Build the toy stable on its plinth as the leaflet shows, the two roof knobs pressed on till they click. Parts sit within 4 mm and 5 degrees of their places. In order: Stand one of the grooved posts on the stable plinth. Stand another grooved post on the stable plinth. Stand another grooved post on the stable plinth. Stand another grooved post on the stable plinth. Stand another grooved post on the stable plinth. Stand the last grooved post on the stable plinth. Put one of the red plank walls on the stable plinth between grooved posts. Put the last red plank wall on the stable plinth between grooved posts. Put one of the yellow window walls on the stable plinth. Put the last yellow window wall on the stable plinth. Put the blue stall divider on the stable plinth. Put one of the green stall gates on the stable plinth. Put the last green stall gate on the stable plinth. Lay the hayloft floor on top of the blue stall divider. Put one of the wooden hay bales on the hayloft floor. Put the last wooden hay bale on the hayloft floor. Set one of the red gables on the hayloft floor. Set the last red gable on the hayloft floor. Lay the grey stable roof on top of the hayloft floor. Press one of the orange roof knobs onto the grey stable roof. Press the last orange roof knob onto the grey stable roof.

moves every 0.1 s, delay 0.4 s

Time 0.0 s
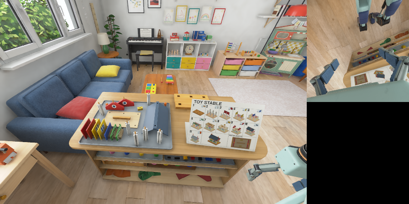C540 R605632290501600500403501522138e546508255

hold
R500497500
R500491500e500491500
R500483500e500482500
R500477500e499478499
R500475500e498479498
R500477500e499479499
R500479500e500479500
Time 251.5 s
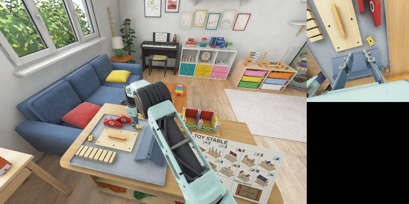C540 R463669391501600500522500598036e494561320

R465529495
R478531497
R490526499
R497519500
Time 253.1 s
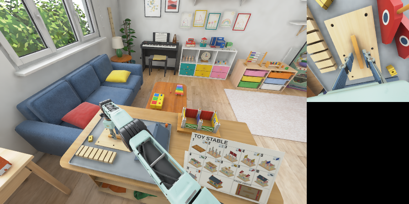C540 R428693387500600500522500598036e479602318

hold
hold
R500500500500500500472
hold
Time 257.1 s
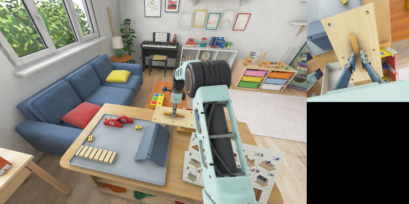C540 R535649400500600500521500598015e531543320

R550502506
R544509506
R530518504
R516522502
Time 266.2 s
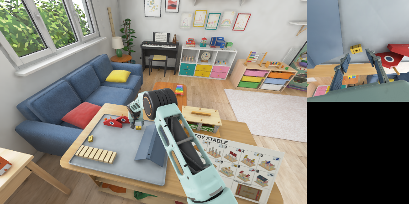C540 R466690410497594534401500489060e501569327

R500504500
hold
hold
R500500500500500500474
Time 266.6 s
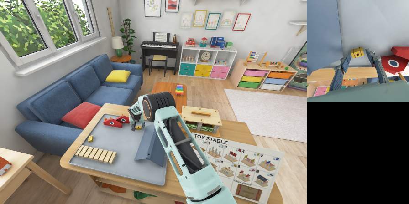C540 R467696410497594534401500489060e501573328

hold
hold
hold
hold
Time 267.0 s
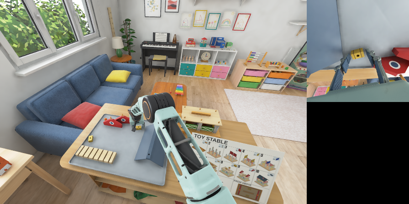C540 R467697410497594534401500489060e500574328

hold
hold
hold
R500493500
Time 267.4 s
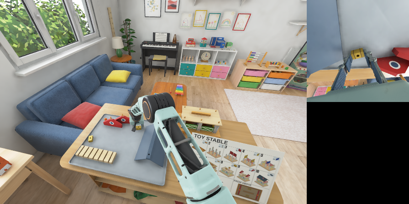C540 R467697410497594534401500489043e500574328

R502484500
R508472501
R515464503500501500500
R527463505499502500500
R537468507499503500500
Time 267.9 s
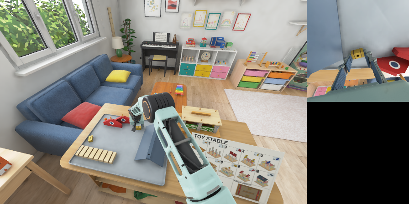C540 R467696410497594534401500489042e501573328

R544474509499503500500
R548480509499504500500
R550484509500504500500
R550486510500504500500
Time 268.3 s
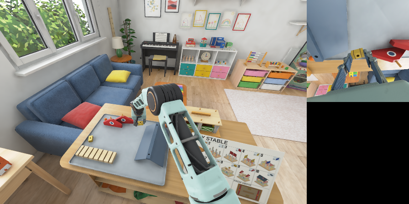C540 R473682411497594534400500491043e506562326

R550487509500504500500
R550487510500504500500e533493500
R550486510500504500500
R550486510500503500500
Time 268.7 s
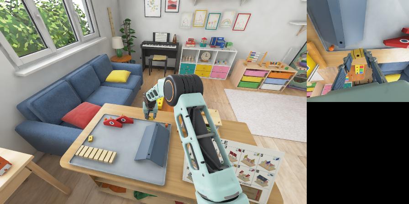C540 R494672415499594534400500496043e519554325

R549487509500503500500
R551486510500504500500
R551487509500504500500
R550487509500504500500
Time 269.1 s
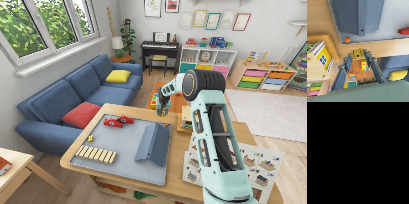C540 R516667419501594534400500502042e533551325

R550487509500504499500
R549487510500504499500
R550486510500504500500
R551486510501504500500
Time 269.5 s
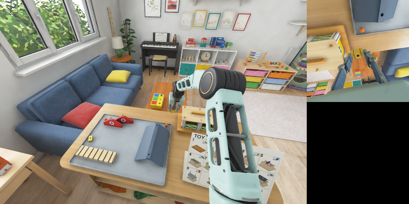C540 R541660423502594534400500508042e548550324

R551487510501503500500
R550489509500503500500
R547496509500504500500
R542504508501504499500
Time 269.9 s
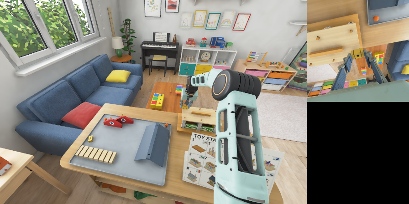C540 R560654427505594533401500513042e555552324

R528515506
R515521503
R505519501
R501512500
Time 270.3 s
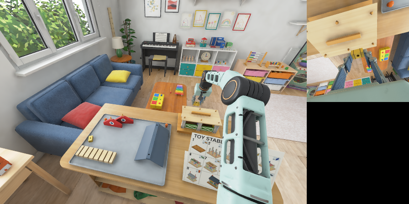C540 R582650430506594533402499519042e564559325

R500505500500501500500
hold
hold
hold
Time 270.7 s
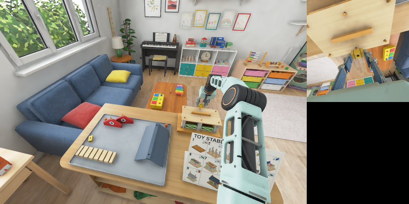C540 R591658432507594534402500520042e567566326

hold
R501501500
R502502499
R502504499
R501505500
R500505500
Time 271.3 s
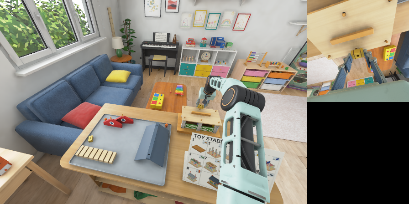C540 R591659432507594533402500521042e567567327

R500505500
R500505500
R500506500
R500505500
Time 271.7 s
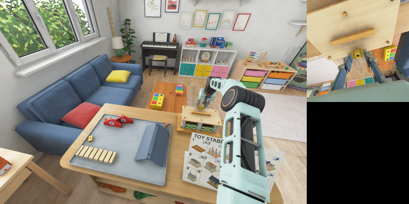C540 R591661432507594533402500521042e568568327

R500505500
R500504500
hold
hold
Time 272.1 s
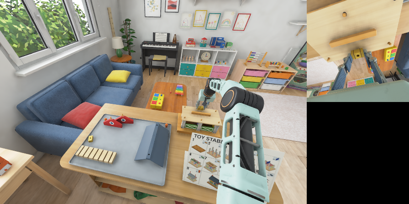C540 R591663432507594533402500521042e568569327

R500502500500500500512
hold
hold
hold
R500498500
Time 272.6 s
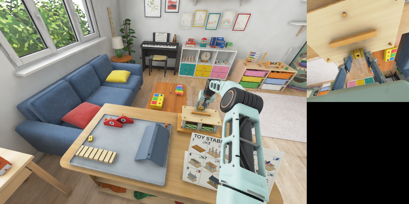C540 R591664432507594534402500521042e568570328

R500492500
R498484499
R491475497500501500500
R481470494500504500500
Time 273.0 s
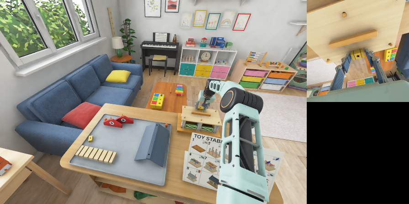C540 R591665432507594534402500521055e568570328

R467478488500507500500
R456490483499510500500
R450501481499511500500e468474494
R449506482499511500500
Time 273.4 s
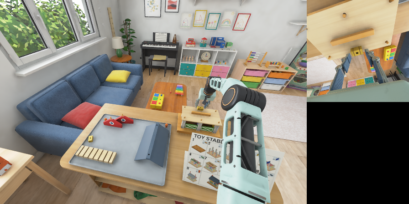C540 R590658431508594534402500522055e567565326

R449509481499511500500
R449509481499511500500
R449510480499511500500
R450509481498511501500
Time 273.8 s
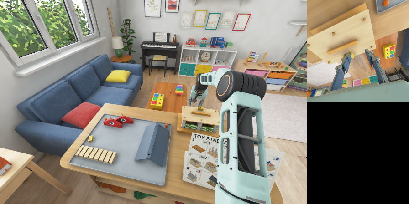C540 R572652425512594533406500535055e556551323

R449510481498511501500
R450510482498511501500
R449509481498511501500
R449509481497511501500
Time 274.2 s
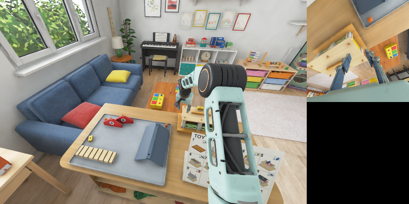C540 R550656417517594530413500550055e538545321

R449509481498511501500
R449510481498511502500
R448511480498511502500
R449510482498511501500
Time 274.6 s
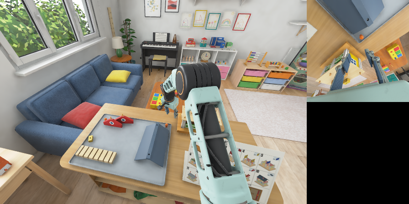C540 R527661408519595524423500564055e522544320

R449509482499511502500e475511498
R450509482499510502500
R450510481499510502500
R448511481499511502500
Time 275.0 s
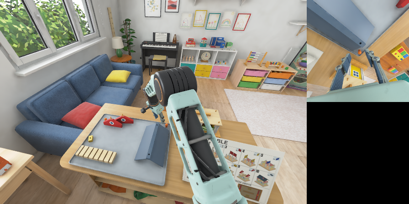C540 R504665400521596518435500576055e508548318

R448510481499511502500
R449509482499511502500
R449510482499511502500
R450513482500510501500
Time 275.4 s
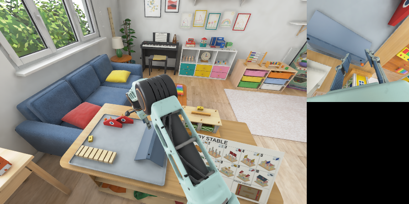C540 R482669392521597513448500585055e496553316

R452518482500510501500
R457524484500509501500
R470528489500506501500
R483527494500503500500
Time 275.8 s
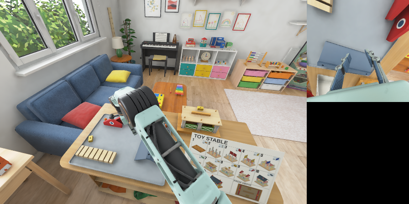C540 R460673384520598508464500593054e485562314

R492520498500502500500
R497514499
R500507500
hold
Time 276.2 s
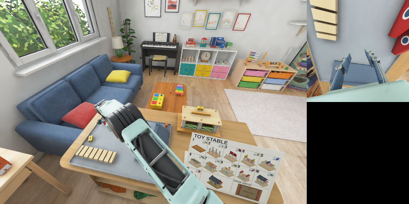C540 R441683377520598505476500597055e475576312

hold
hold
B500501500
B500504500
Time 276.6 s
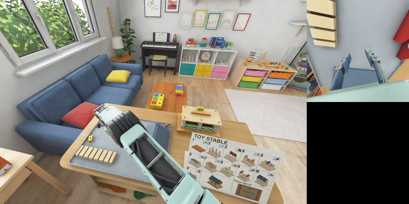C540 R439690376521598504478501597055e474582312

B500509500
B499515501
B499520501
B499524501
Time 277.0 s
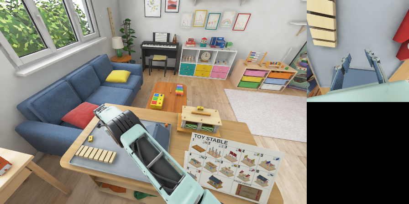C540 R439690377520598504478500597055e474582312

B499527501
B499530502
B498533502
B498535502
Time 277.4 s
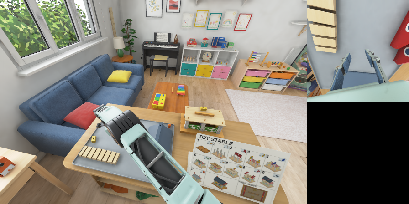C540 R439690377520598504478500597055e475582312

B498536501
B499536501
R500500500 B499536502
B499536502
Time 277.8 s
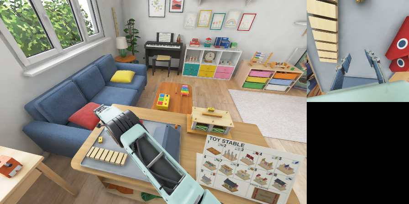C540 R439690377520598504478500597055e474582312

B498535502
B498533501
B499530501
B499527501
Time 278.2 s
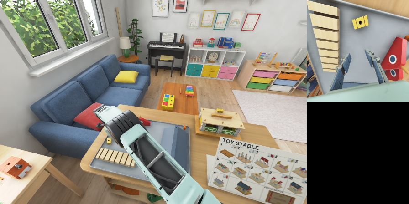C540 R439690376521598504478500597055e476582312

B499523501
B499519501
B499514501
B500509501
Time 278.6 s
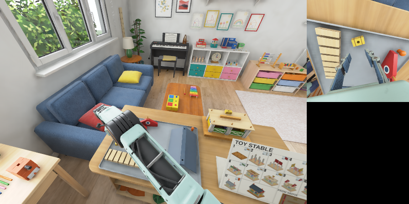C540 R439690376521598504478500597054e475582312

B500504500
hold
hold
hold
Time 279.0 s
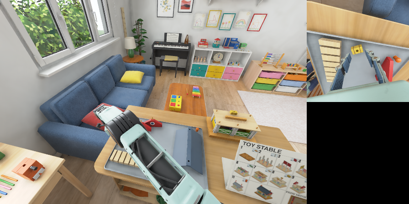C540 R439690376521598504478500597055e474582312

R502504500500500500505
R504508499
R504513499
R502516499
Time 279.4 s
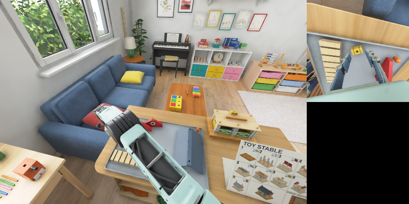C540 R439690377521598504478500597055e474582312

R500514500
R500509500
hold
hold
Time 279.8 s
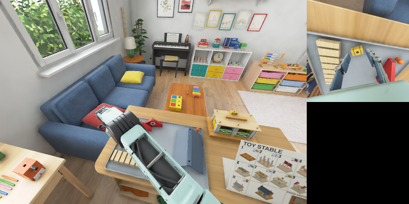C540 R440694376521598504478501597060e474583313

R500500500500500501474
hold
hold
hold
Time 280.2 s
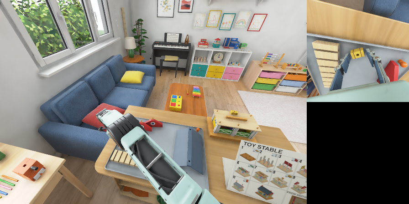C540 R441697376521598504478500597060e474586313

hold
hold
hold
hold
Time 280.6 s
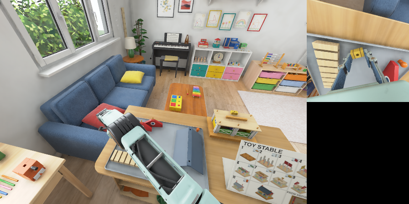C540 R441697376520598504478500597043e474586313

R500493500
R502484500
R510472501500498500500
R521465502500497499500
